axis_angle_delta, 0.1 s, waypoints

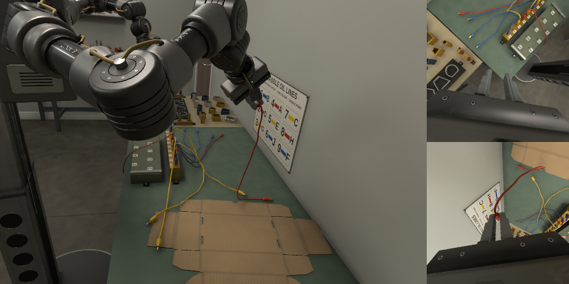R 574 -394 1271, 63 31 -71, -76 4 -65, 11. L 444 323 1184, 14 -38 -91, -94 -34 -1, 27. Base. Camera 166 -995 1496, 39 81 -44, 91 -39 9

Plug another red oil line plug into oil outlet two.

right position: 0.0 0.1 -0.1; rotation: 0.68 0.60 -0.42 0.7; gripper: 0.0
left position: -0.1 0.0 -0.2; rotation: -0.14 -0.05 -0.99 0.7
base: 0.0 0.0 -0.1
